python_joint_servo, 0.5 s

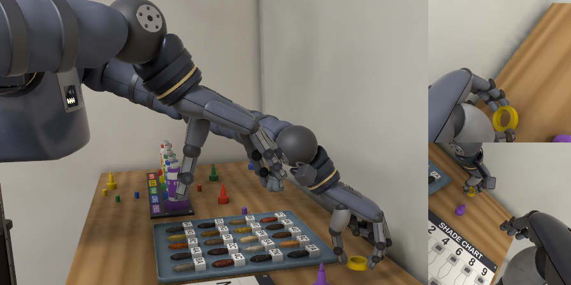R joints 88 94 -84 136 -105 59 -150, 407 -315 237, 0 0 -100, 95 30 0, 96, tips 15 -12 123, 21 106 124, 4 106 125, -13 107 122, -28 104 102. L joints 66 -9 -83 50 35 -59 57, 634 -146 48, 0 0 -100, -97 24 0, 29, tips 15 -22 124, 24 -66 126, 6 -67 125, -10 -40 64, -21 -40 57. Torso joints 765. Base. Camera 395 -870 395, 0 98 -18, 100 -1 -5
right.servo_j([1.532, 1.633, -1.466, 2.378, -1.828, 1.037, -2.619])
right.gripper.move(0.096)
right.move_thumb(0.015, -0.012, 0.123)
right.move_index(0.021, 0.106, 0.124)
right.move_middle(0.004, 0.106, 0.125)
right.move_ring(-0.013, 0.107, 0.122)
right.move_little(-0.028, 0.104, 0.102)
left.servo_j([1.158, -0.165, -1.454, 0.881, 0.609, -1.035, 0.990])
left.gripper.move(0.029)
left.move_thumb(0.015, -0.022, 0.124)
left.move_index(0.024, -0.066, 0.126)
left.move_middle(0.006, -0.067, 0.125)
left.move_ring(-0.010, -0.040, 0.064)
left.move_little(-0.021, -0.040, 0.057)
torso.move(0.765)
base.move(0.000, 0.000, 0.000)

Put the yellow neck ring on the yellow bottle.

right.servo_j([1.533, 1.636, -1.466, 2.378, -1.827, 1.036, -2.621])
left.servo_j([1.185, 0.148, -1.474, 1.404, 0.568, -1.354, 1.325])
left.gripper.move(0.014)
left.move_thumb(0.016, -0.037, 0.120)
left.move_index(0.023, -0.057, 0.124)
left.move_middle(0.006, -0.061, 0.123)
left.move_ring(-0.010, -0.040, 0.059)
left.move_little(-0.021, -0.040, 0.054)
